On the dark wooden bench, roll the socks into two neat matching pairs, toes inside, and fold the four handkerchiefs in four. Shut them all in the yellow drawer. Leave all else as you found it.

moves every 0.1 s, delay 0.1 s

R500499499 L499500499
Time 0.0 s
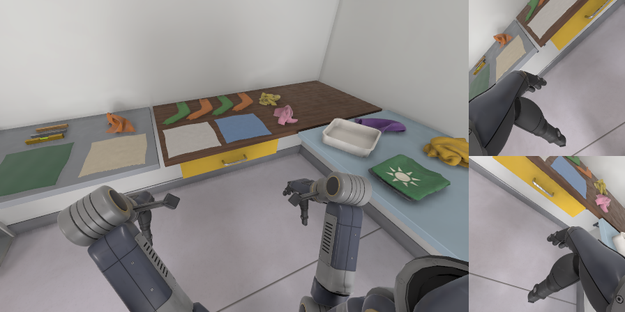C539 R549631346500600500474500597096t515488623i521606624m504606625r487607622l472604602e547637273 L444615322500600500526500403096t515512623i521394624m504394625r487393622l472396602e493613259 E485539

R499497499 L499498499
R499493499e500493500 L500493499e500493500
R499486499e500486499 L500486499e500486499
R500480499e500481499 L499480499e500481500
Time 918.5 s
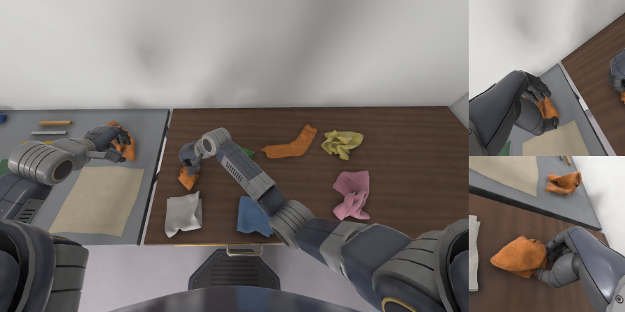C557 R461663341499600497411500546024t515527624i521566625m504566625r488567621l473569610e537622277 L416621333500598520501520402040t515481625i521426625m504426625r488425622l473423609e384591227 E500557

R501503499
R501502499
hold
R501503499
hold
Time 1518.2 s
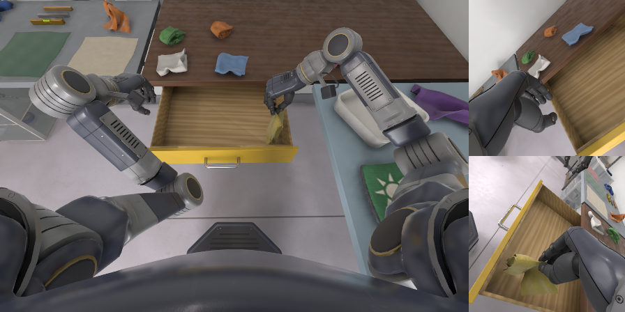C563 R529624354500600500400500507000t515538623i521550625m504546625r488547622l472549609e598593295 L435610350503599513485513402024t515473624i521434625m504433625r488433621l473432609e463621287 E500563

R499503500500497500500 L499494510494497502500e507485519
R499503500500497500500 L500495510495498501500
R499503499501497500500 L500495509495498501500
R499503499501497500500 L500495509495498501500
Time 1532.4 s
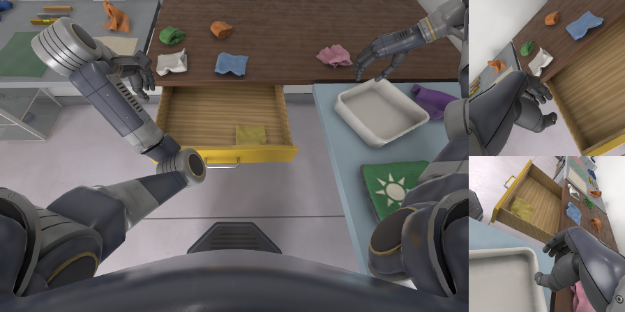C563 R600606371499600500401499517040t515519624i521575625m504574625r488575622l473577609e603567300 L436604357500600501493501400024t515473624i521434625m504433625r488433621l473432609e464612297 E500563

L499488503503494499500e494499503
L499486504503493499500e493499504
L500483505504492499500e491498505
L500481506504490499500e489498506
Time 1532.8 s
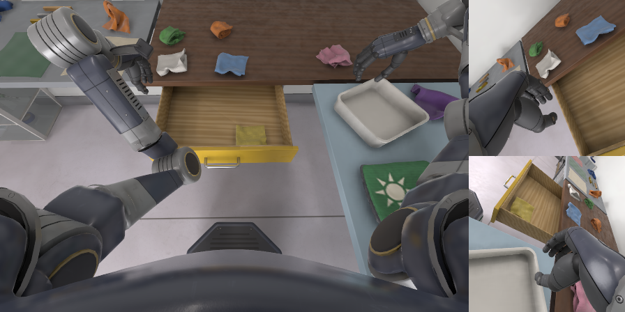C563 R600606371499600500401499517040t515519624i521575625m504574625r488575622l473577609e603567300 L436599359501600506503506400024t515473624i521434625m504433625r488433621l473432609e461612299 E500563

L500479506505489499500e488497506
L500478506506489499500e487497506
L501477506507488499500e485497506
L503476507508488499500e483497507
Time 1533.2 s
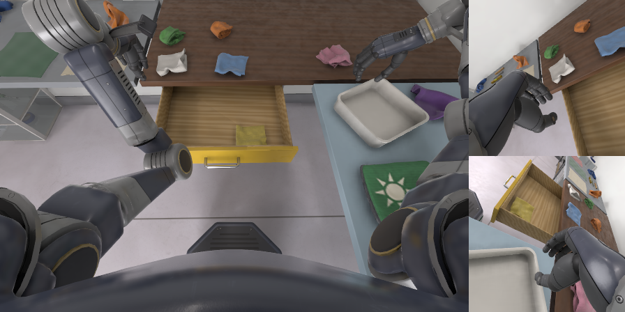C563 R600606371499600500401499517040t515519624i521575625m504574625r488575622l473577609e603567300 L436589363500599514521514403024t515473624i521434625m504433625r488433621l473432609e455611302 E500563

L503475507509487499500e482496507
L504476506509487498500e481495506
L505477505510487497500e479495506
L505478505511486497500e478495505
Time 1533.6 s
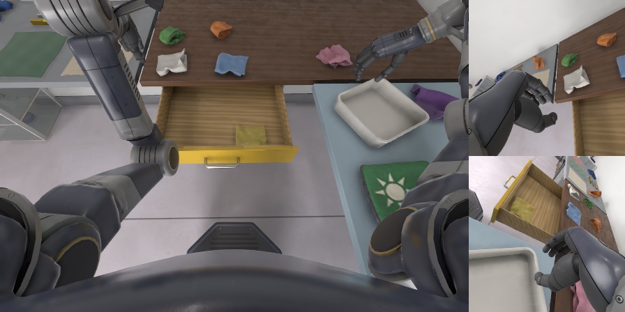C563 R600606371499600500401499517040t515519624i521575625m504574625r488575622l473577609e603567300 L439578366498596528540526412024t515473624i521434625m504433625r488433621l473432609e447609305 E500563

L506480504512486498500e477495504
L507482504513487498500e476494503
L507484504514488497500e475494503
L507487504514489497500e474493502
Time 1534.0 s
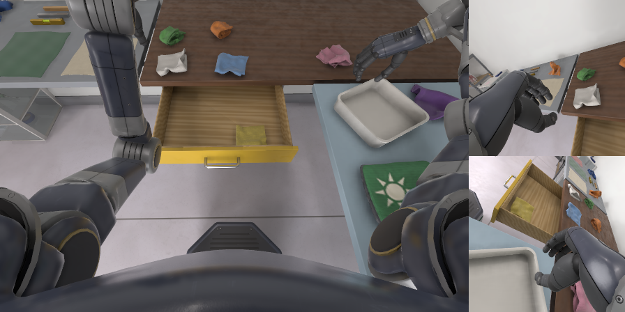C563 R600606371499600500401499517040t515519624i521575625m504574625r488575622l473577609e603567300 L442570369494589545557540428024t515473624i521434625m504433625r488433621l473432609e436606306 E500563

L507491503514490497500e474492501
L507494503514490497500e473491500
L507497502514491497500e473491499
L506499502515494497500e472490497
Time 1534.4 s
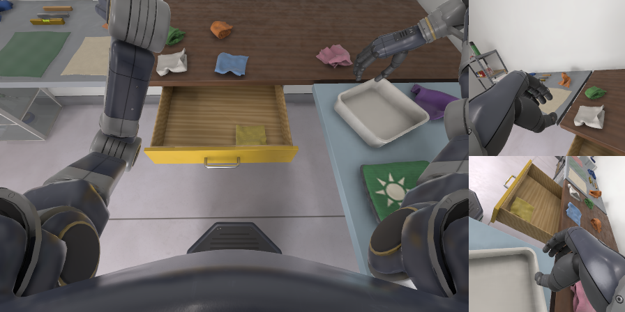C563 R600606371499600500401499517040t515519624i521575625m504574625r488575622l473577609e603567300 L445567372489578562568551448024t515473624i521434625m504433625r488433621l473432609e424602307 E500563

L505500503515497498500e470489496
L504499504514500501500e468485495
L503497506512505505500e463479493
L503496506509511509500e457473490
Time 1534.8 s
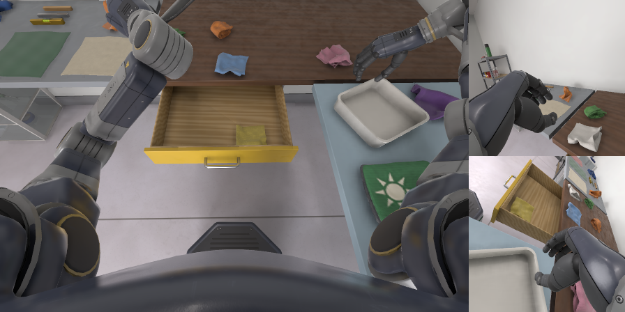C563 R600606371499600500401499517040t515519624i521575625m504574625r488575622l473577609e603567300 L447566375488563577567562460024t515473624i521434625m504433625r488433621l473432609e410595304 E500563

L503499506504516513500e455468486
L501504503500518515500e454464480
L499511499496519516500e456463474
L496519495492518516500e462462471
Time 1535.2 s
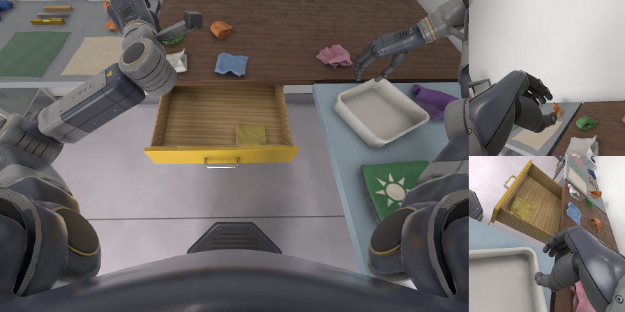C563 R600606371499600500401499517040t515519624i521575625m504574625r488575622l473577609e603567300 L448568377495560580540575447024t515473624i521434625m504433625r488433621l473432609e390580296 E500563

L492525491489516515500e467465468
L489530486487513512500e471466467
L486534482486511510500e478466468
L484535480486509508500e480469467
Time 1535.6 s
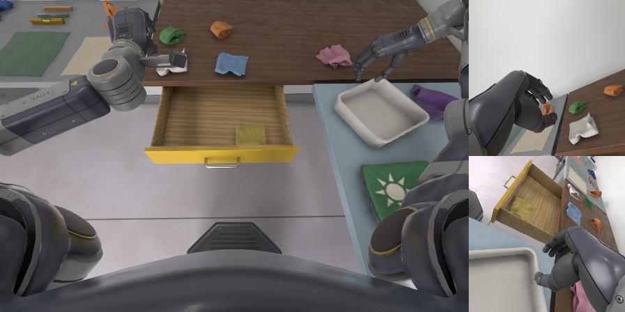C563 R600606371499600500401499517040t515519624i521575625m504574625r488575622l473577609e603567300 L444582371497573568512568428024t515473624i521434625m504433625r488433621l473432609e377565282 E500563

Re498500503 L482534478486508505500e486471468
L482532476486506503500e490474470
Re499497500 L482528476487504502500e494476473
L485525477489503501500e496479478
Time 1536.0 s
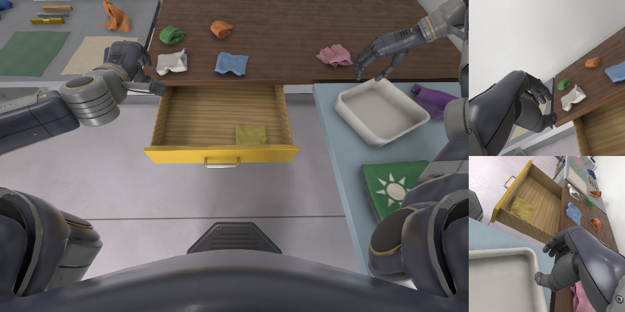C563 R600606371499600500401499517040t515519624i521575625m504574625r488575622l473577609e603567300 L436596361498585552501552415024t515473624i521434625m504433625r488433621l473432609e372553268 E500563

L486521479490502500500e498482481
L489517482491501499500e499485486
L491512485494500499500e500488489
L494509489496500500500
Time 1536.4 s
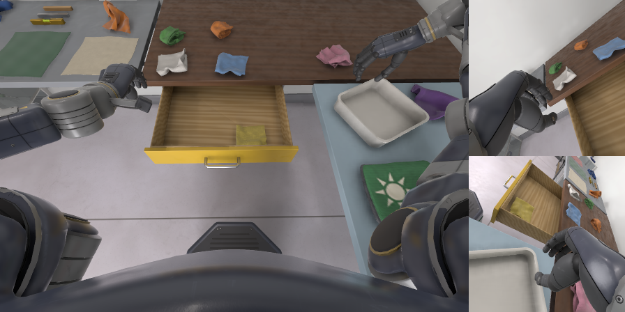C563 R600606372499600500401499517040t515519624i521575625m504574625r488575622l473577609e603567300 L431605353500591541500541409024t515473624i521434625m504433625r488433621l473432609e371547261 E500563

L496505493497500500500
hold
hold
hold
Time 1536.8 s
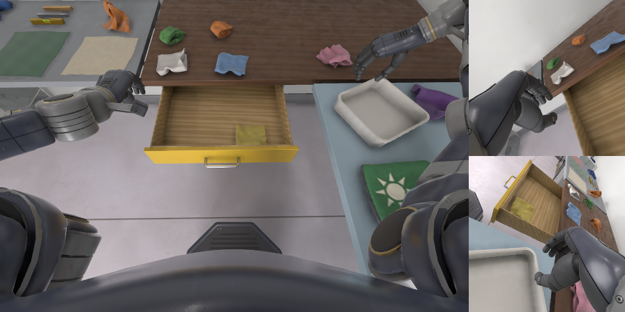C563 R600606372499600500401499517040t515519624i521575625m504574625r488575622l473577609e603567300 L430606351500592539500539408024t515473624i521434625m504433625r488433621l473432609e371545259 E500563

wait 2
R499495499e498494502 L500496499e500497501
R499488499e498487502 L500488499e500489501
R500480499e498481502 L500480499e500481501
R500475498e498478502 L499475498e501476500
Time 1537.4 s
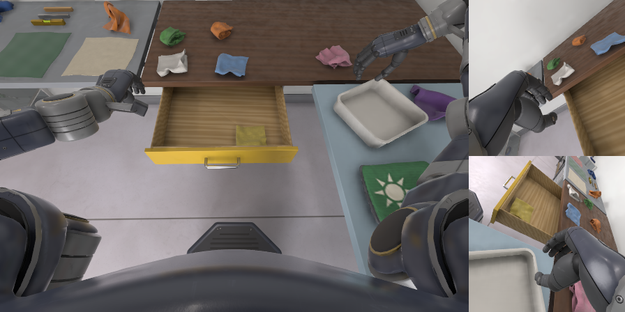C564 R602603370499600500401499516040t515519624i521575625m504574625r488575622l473577609e606562298 L433603349500592539500539408024t515473624i521434625m504433625r488433621l473432609e374541257 E500563

R499475498e499477502 L499476498e501476500
R499479498e499478501 L500479499e500479502
R500480499e498479502 L500480500e500481502
R500482499e498481502 L500482500e500483502
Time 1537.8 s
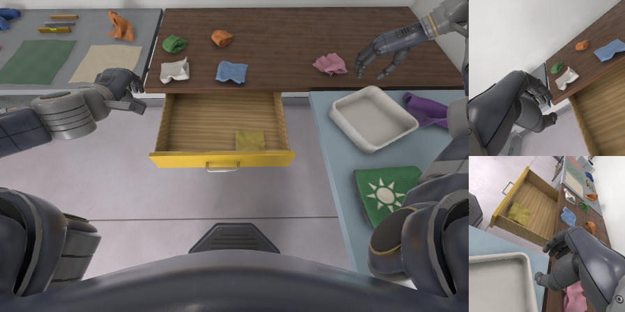C564 R599598367499600500401499516040t515519624i521575625m504574625r488575622l473577609e603559296 L430599346500592539500539408024t515473624i521434625m504433625r488433621l473432609e372537254 E500563

R499489499e499486501 L500489499e499490503
hold
hold
hold
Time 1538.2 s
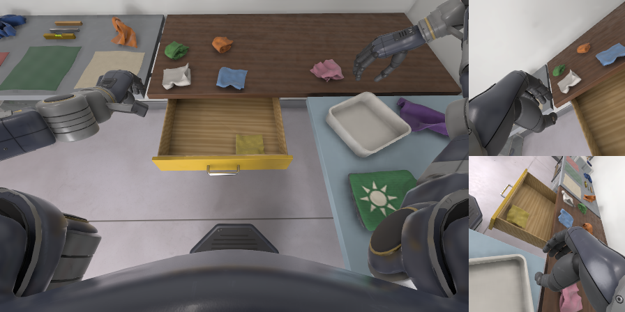C564 R603604370499600500401499516040t515519624i521575625m504574625r488575622l473577609e607565299 L434604349500592539500539408024t515473624i521434625m504433625r488433621l473432609e375544258 E500563

hold
R500498498
B502500500
B508500500
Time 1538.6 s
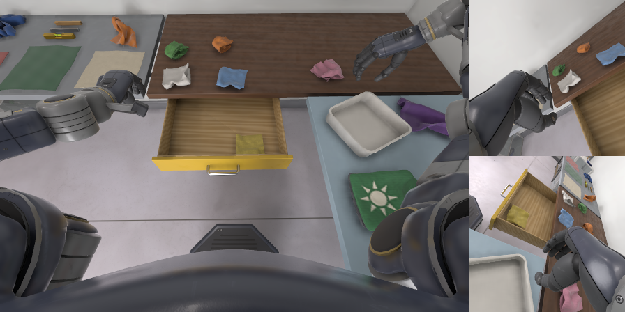C564 R603604370499600500401499516040t515519624i521575625m504574625r488575622l473577609e607564299 L434604349500592539500539408024t515473624i521434625m504433625r488433621l473432609e375543258 E500563

B517500500
B526500500
B535500500
B542500500
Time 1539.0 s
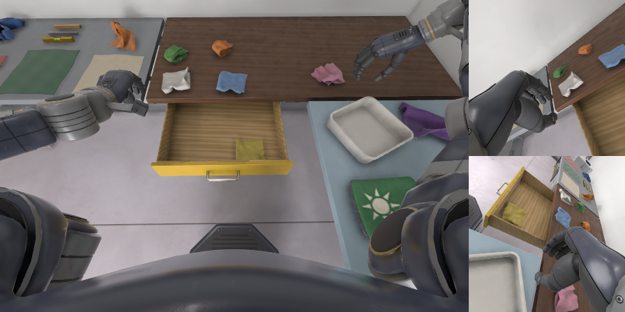C563 R602602376499600500401499516040t515519624i521575625m504574625r488575622l473577609e605563306 L432602355500592539501539408024t515473624i521434625m504433625r488433621l473432609e374542264 E500563

B547500500
B550500500
B553500500
B554500500
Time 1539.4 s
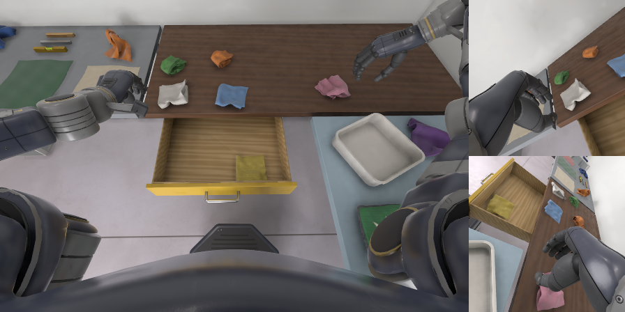C564 R601607374499600500401499515040t515519624i521575625m504574625r488575622l473577609e606568303 L432607351499592539502539408024t515473624i521434625m504433625r488433621l473432609e374547259 E500563

B553500500
B551500500
B548500500
B543500500
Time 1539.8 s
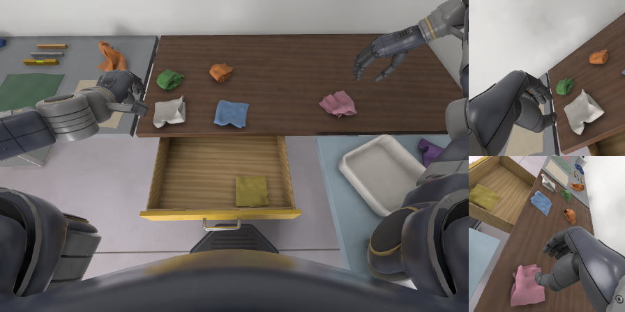C563 R602603374499600500401499516040t515519624i521575625m504574625r488575622l473577609e606563302 L432603352499592539501539408024t515473624i521434625m504433625r488433621l473432609e374542260 E500563

B536500500
B529500500
B521500500
B512500500
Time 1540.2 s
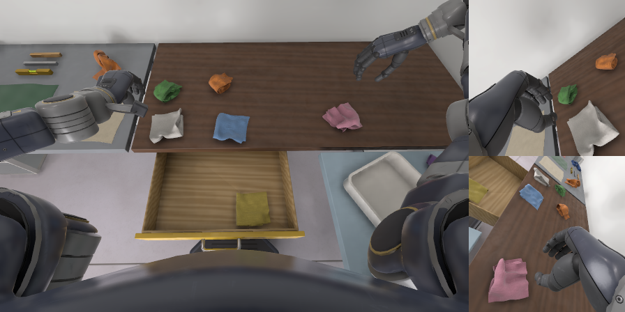C564 R602603369499600500401499516040t515519624i521575625m504574625r488575622l473577609e606564297 L433604348500592539500539408024t515473624i521434625m504433625r488433621l473432609e374543256 E500563

hold
hold
R499499497500503500500t500501500i500498500m500499500r500499500l500499500 B500500500
R500501499500505500500t500505500
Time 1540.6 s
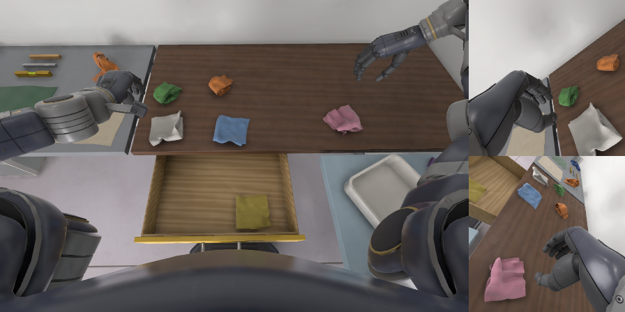C563 R602601369499600500402499518039t515520624i521574625m504574625r488575622l473577609e606563298 L432602349500592539500539408024t515473624i521434625m504433625r488433621l473432609e373541257 E500563

R500503501500506500500t500501500i500499500
R500503500500507500500
R501502498500507500500
R501501497500507500500t500499500
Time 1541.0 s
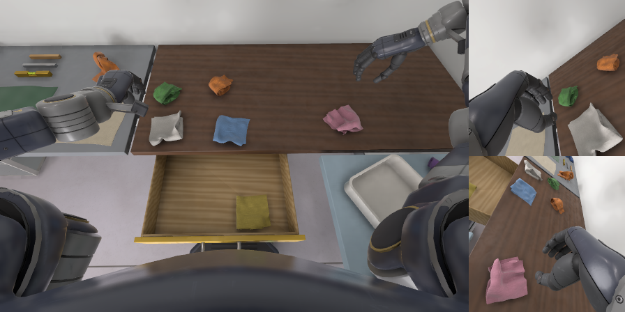C563 R602603370499600500404499528037t515521624i521573625m504573625r488574622l473576609e608566294 L432602350500592539500539408024t515473624i521434625m504433625r488433621l473432609e373541258 E500563

R501501498500507500500
R500502499501508500500
R501503499500509500500
R501503498500509500500
